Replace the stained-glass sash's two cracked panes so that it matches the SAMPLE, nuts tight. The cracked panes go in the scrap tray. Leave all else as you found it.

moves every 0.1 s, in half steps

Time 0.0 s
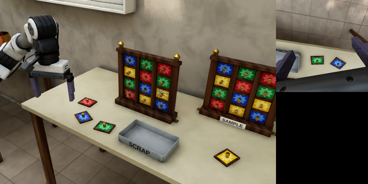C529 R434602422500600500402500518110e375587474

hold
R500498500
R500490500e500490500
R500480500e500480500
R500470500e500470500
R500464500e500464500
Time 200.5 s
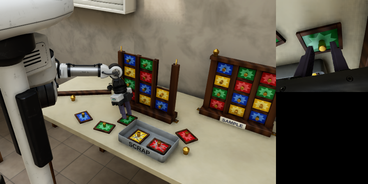C529 R492669490524596484555500583031e391604475

R505520497500500500500
hold
hold
R500500500500500500469
hold
hold
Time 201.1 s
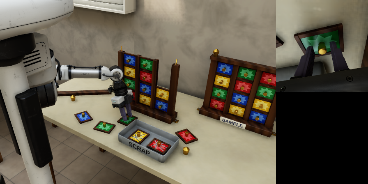C529 R493671490524596484555500583025e392605475

hold
hold
hold
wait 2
R500486500e497486503
R500468500
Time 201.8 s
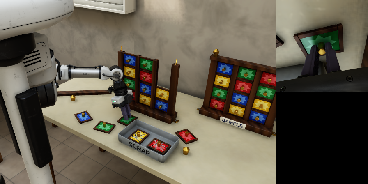C529 R493670490524596484555500583014e392604475

R508440500507508495500
R518418500519516490500
R530412503537528485500e490456505
R538414502551540482500e489454503
R543416503559546483500e493450505
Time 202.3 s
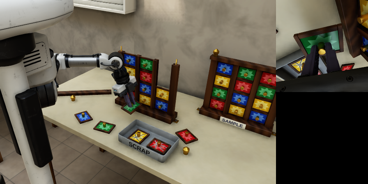C529 R497652490531595499567479571014e390594476

R544416505563546487500
R544414505566546492500
R543414503568542496500
R541414502569538500500
R541414502570536506500
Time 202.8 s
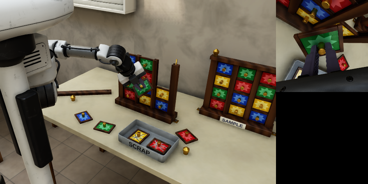C529 R510626491548578542584445506014e393579479

R541412502571534510500
R540412503573530514500
R538410502572524519500
R540410501572518522500
R540412501569514522500e569432500
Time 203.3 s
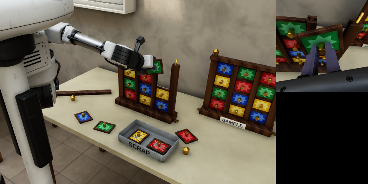C529 R521602492553546571585474454014e407558481

R540418503559510521500e560478508
R541444520538504515500e543514515
R539474538519500506500e530516511
R530492538
R521502527501500501500
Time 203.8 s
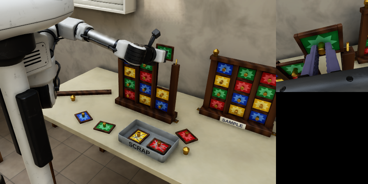C529 R532589498552527581584500446014e418556483

R509504514
R502502504
hold
hold
R500506500
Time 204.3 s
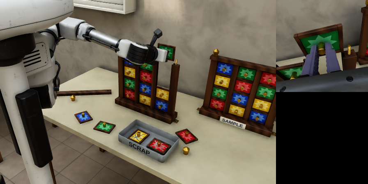C529 R533589500552528581584501446014e419557483

R500510500
R500514500
R500516500
R500514500
R500512500
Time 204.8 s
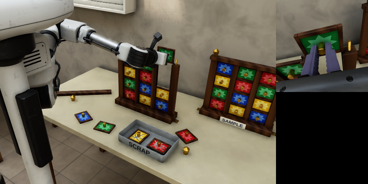C529 R533593500552528581584501446014e420559483

hold
hold
hold
R500510500
R500524500
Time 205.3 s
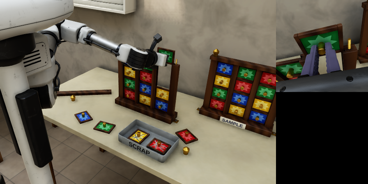C529 R533595500552528581584501446014e420560484

R501546499
R501566499
R500582500
R499588501
R500578500
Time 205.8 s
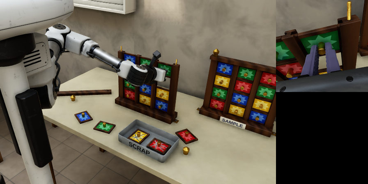C529 R533611500552528581584501446014e423571486

R500564500
R500546500
R500530500
R500520500
R500516500500502500517
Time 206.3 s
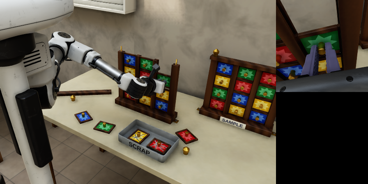C529 R533625500552528581584501446014e425578487

R500510500
hold
hold
hold
hold
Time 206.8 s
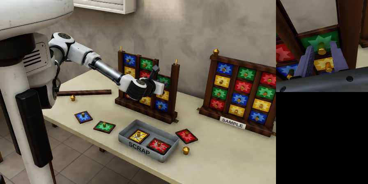C529 R533626500552528580584501445031e425579487

hold
hold
R494496489
R487494475
R491498462496500504500
R500508455491498513500
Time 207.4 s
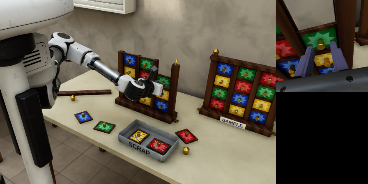C529 R531626496552528580584501445031e425578487

R519524458482500529500
R534538466471502544500
R538542470464504549500
R538542467462506549500
R536542465460508550500
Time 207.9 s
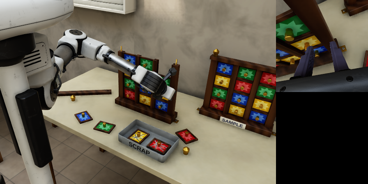C529 R539635485536566566579517441031e440575486

R536542465459510549500
R535540464457512548500
R533536463454514545500
R533534463453514544500
R536534463453516541500
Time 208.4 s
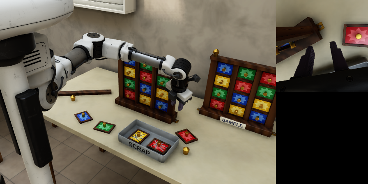C529 R548644476508594535563522426031e460578482

R535534461451516537500
R536532463451516534500e586536459
R541532464455514529500e589534448
R542530465463512523500
R535526473480508514500
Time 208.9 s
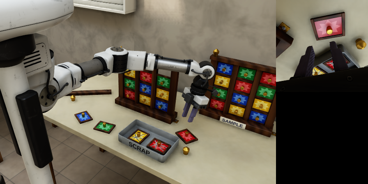C529 R558653466478597492547504412031e484588469

R526518486493502505500
R512508495
hold
hold
hold
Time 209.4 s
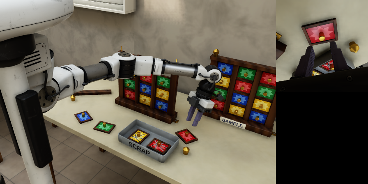C529 R563656463474596487545500411031e489590465

hold
R499510499
R494522497
R488538495
R487548494
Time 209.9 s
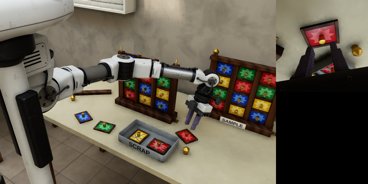C529 R562661462474596487545500411031e488593466

R487548494e492520503
R490540493e493516502
R493528496e493512502
R494520497e496508502
R496510499
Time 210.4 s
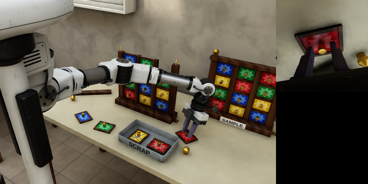C529 R559671461474596487545500411031e486597466

hold
hold
R501500501499500499469
hold
R500500500
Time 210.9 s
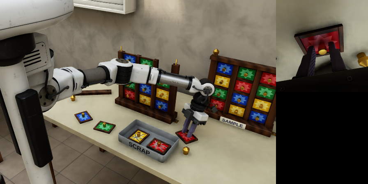C529 R559671461474596486545499411019e486597466

hold
hold
hold
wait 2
R500486500
R500470500503500500500
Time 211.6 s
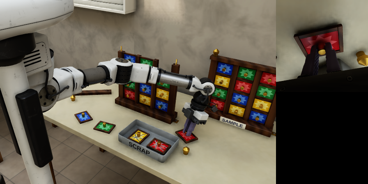C529 R559670461474596486545499411014e485597467

R495444503505500497500
R486422509512498492500
R474410523529490483500e439436547
R466410529542486474500e421420552
R461412532548484468500e417418544
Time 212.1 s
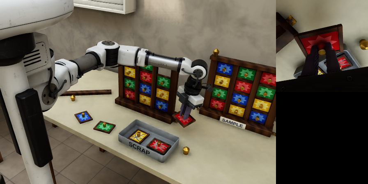C529 R553647466491599511553514416014e473582476

R462412533548484465500
R464412535546484461500
R464412535545484459500
R464410535543486458500
R462410536543488455500
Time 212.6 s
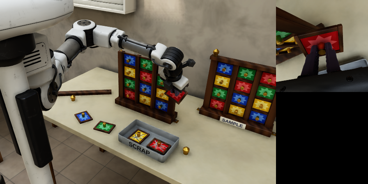C529 R543623476523583552571522434014e451565483

R462408539541488454500e422452503
R461408540538490451500e421458499
R461408540537492450500
R461408540537494450500
R465414542532496456500
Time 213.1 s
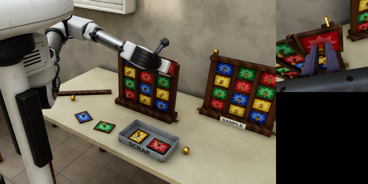C529 R532598486548543577583507445014e428555483

R471426541525498466500
R490452547516500479500
R510478552508500488500
R518496546
R516504530
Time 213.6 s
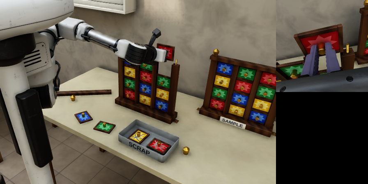C529 R532589499552527581584500446014e418556483

R509502514
hold
R500500500
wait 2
R500506500
R499510501
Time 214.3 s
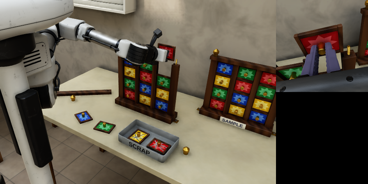C529 R533589499552528581584500446014e419557483

R499514501
R500516500
R500516500
R500512500
R500506500
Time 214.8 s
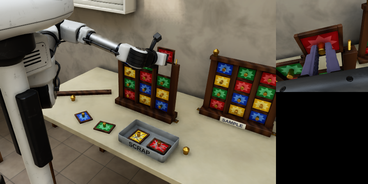C529 R533593500552528581584500446014e419559484

hold
hold
R500512500
R500526500
R500544500
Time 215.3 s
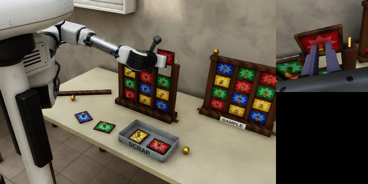C529 R533597500552528581584500446014e420561484

R501554499
R501550499
R500538500
R500526500
R500518500500500500517
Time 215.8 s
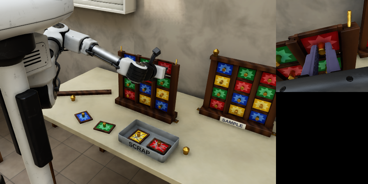C529 R533608500552528581584500446014e422568486

R500510500
hold
hold
hold
hold
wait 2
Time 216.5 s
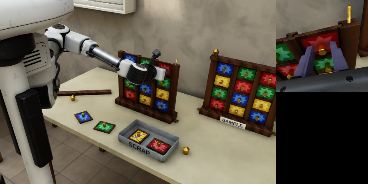C529 R533609500552528581584500446031e422569486

R491498489
R480494477500500500521e489484498
R465496476497500500500e476486494
R448506486494498497500
R428524511480494490500
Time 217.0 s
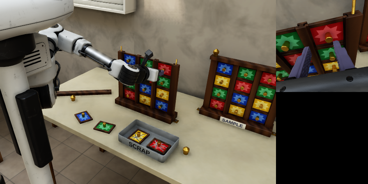C529 R525609495552529580584498446044e416568485

R415542534462486482500
R406552545446478476500
R405556546435470471500
R405554546432462468500
R405554546432456471500
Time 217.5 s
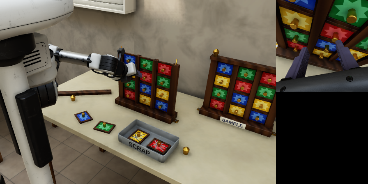C529 R501623506544556570588457479052e385581475

R405552549434452475500
R407550553435448477500e447528460
R407548556438444482500e466522472
R408544557440440486500e482518484
R410542559443436492500e496512496
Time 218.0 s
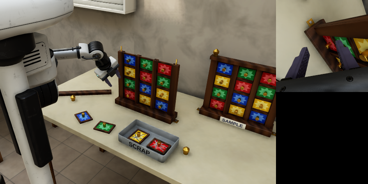C529 R472637523527587542565451559052e372589466

R411538563447434496500e507504507
R414534566450432498500e524504519
R415532568453430504500e537500528
R415532571457428509500e547494534
R416530573461430513500e556490539
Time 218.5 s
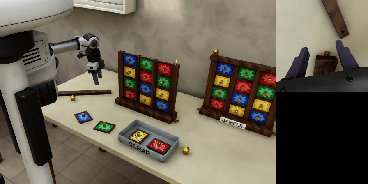C529 R449647542507599510510489599052e379590471

R420526571472448513500e553492537
R429522568485468511500e542496525
R449516551495484506500
R469510531
R484506515
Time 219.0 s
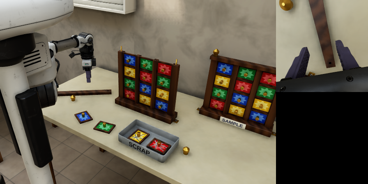C529 R434651555500600499488501599052e390589477

hold
hold
hold
R494508500
R487518499
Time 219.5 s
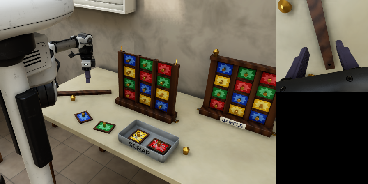C529 R434652555500600500489500599052e389590477

R474534499
R463548496
R459560495
R461566495e485526487
R473558497
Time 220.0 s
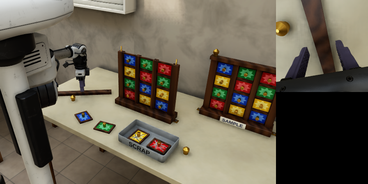C529 R424667554500600500488500599052e385596473

R489544498
R497530500
R500520500
R500510500
R500504500
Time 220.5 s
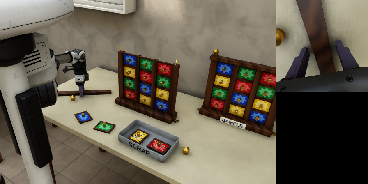C529 R423674554500600500489500599052e386600473

hold
R501500501500500500460
R500498500500500500460
R500498500500500500460
hold
R500500500500500500462
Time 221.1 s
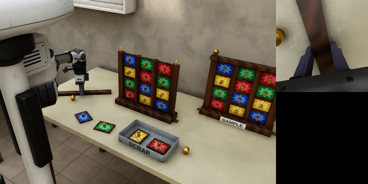C529 R423673554500600500489500599032e386600473

hold
hold
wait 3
R500486500
R501470499
R500446494
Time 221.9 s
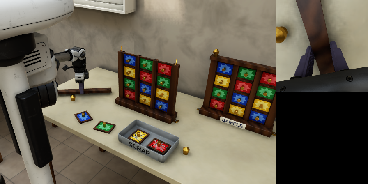C529 R423670554500600500489500599031e385599473

R501430484500502500500e475464491
R501434460500504500500e459466480
R505448437500508500500e450474472
R513456428497512500500e453476469
R522454428497514500500
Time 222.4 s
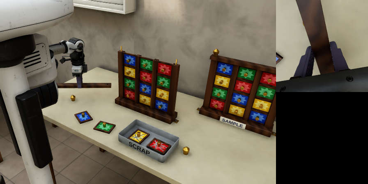C529 R425653540500600500496500600031e374591467

R530450433499516499500
R541448440499516499500
R552442445500518500500
R567438450500520500500e509468508
R577434456497520500500e521464522
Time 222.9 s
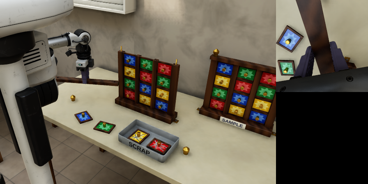C529 R439637525500600500512500599031e371585464

R584430463497520500500
R592430467500522500500
R596422468500524500500e552454535
R597422466500524500500e559456536
R600422469500524500500e567458536
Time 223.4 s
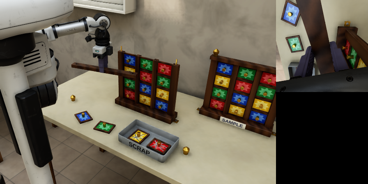C529 R465617515499600500534500594031e384574474

R600426469499524499500e570448530
R599424468499524499500e576426523
R597422469500522500500e577432518
R596424468500520500500e582450517
R588432471500514500500e580462513
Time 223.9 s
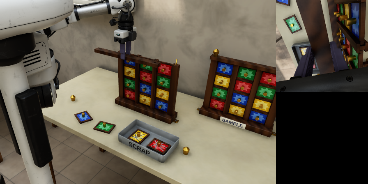C529 R492597506499600500552501585031e405558480

R575442476500508500500e571468507
R553458483501504499500e551474503
R533474490
R514490496
R503498500
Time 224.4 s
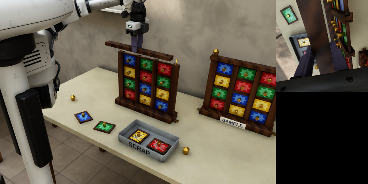C529 R502589503500600500554500584031e418552481

hold
hold
R510498509
R524498521
R539498538
R551498548
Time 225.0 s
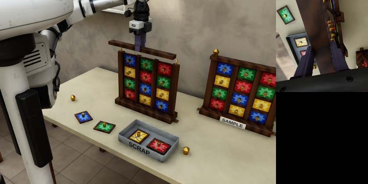C529 R505588506500600500554500584031e424553482

R545502543500500500500e557500503
R530508530e537500501
R515512516e516504501
R504518504
R500520500
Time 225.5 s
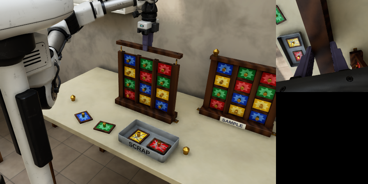C529 R514591515500600500554500584031e433554483

R500518500
R500516500
R500514500
R500508500
hold
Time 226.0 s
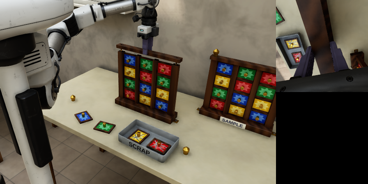C529 R514595515500600500554500584031e432556483

hold
R500508500
R500516500
R499520501
R500518500
